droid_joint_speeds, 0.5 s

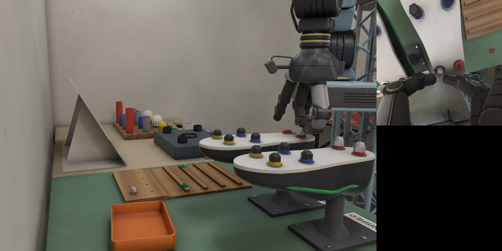R joints -74 23 -11 125 7 33 145, 282 462 181, 0 -1 -100, 4 -100 1, 13, tips 0 -18 158, 30 124 157, 0 18 160, -30 124 157. Torso joints 540. Camera 525 1163 316, 3 -98 -18, -100 -3 1

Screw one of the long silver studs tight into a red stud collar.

[-0.01, 0.00, 0.00, 0.01, 0.00, 0.00, 0.01, 0.92, 0.000, 0.000, 0.000, 0.000, 0.000, 0.000, 0.000, 0.000, 0.000, 0.000, 0.000, 0.000, 0.000]
